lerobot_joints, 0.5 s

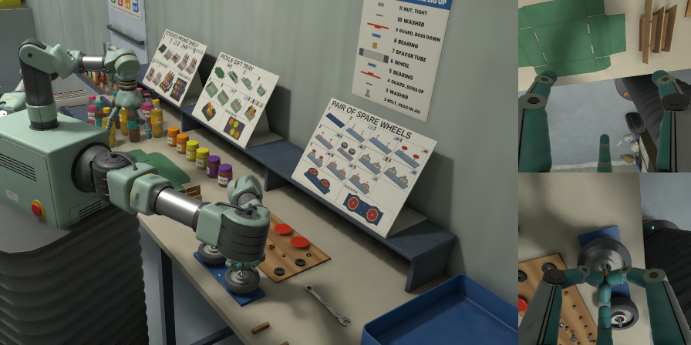R joints 92 96 -107 134 -130 95 77, 261 -435 72, 0 0 -100, -41 91 0, 7, tips 0 -11 132, 10 6 132, -10 6 132. L joints 107 40 -95 104 -113 114 -64, 478 192 250, 0 0 -100, 0 -100 0, 142, tips 0 82 147, 71 -41 147, -71 -41 147. Torso joints 410. Base. Camera -640 -1026 923, 76 46 -46, 54 -84 4
{"right_j1.pos": 91.6, "right_j2.pos": 96.3, "right_j3.pos": -107.0, "right_j4.pos": 134.4, "right_j5.pos": -129.6, "right_j6.pos": 94.9, "right_j7.pos": 76.7, "right_grip.pos": 5, "right_thumb_x.pos": 0.0, "right_thumb_y.pos": -11.0, "right_thumb_z.pos": 132.3, "right_index_x.pos": 10.2, "right_index_y.pos": 5.8, "right_index_z.pos": 132.1, "right_middle_x.pos": -10.3, "right_middle_y.pos": 5.9, "right_middle_z.pos": 132.2, "left_j1.pos": 107.5, "left_j2.pos": 39.9, "left_j3.pos": -94.6, "left_j4.pos": 103.9, "left_j5.pos": -113.2, "left_j6.pos": 114.2, "left_j7.pos": -63.9, "left_grip.pos": 100, "left_thumb_x.pos": 0.0, "left_thumb_y.pos": 82.0, "left_thumb_z.pos": 146.6, "left_index_x.pos": 71.1, "left_index_y.pos": -41.0, "left_index_z.pos": 146.5, "left_middle_x.pos": -71.1, "left_middle_y.pos": -41.0, "left_middle_z.pos": 146.5, "t1.pos": 410.1, "forward.pos": 0.0, "left.pos": 0.0, "turn_left.pos": 0.0}

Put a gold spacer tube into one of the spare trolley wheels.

{"right_j1.pos": 90.6, "right_j2.pos": 95.8, "right_j3.pos": -108.0, "right_j4.pos": 133.9, "right_j5.pos": -130.1, "right_j6.pos": 92.7, "right_j7.pos": 77.8, "right_grip.pos": 0, "right_thumb_x.pos": 0.0, "right_thumb_y.pos": -6.6, "right_thumb_z.pos": 129.6, "right_index_x.pos": 3.7, "right_index_y.pos": 2.2, "right_index_z.pos": 127.6, "right_middle_x.pos": -3.8, "right_middle_y.pos": 2.3, "right_middle_z.pos": 127.7, "left_j1.pos": 107.5, "left_j2.pos": 39.9, "left_j3.pos": -94.6, "left_j4.pos": 103.9, "left_j5.pos": -113.2, "left_j6.pos": 114.2, "left_j7.pos": -63.9, "left_grip.pos": 100, "left_thumb_x.pos": 0.0, "left_thumb_y.pos": 82.0, "left_thumb_z.pos": 146.6, "left_index_x.pos": 71.1, "left_index_y.pos": -41.0, "left_index_z.pos": 146.5, "left_middle_x.pos": -71.1, "left_middle_y.pos": -41.0, "left_middle_z.pos": 146.5, "t1.pos": 410.1, "forward.pos": 0.1, "left.pos": -0.1, "turn_left.pos": 0.0}
